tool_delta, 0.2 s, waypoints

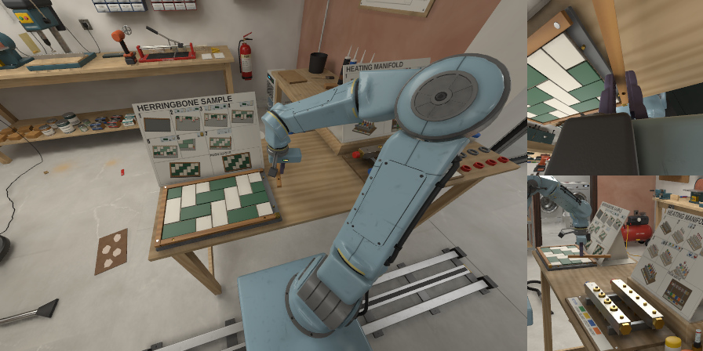R 45 451 442, 1 100 0, 100 -1 3, 14. Base. Head -15 47. Camera 533, 0 73 68, 100 0 0

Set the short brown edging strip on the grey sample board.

R451483507500500480495 B500500500
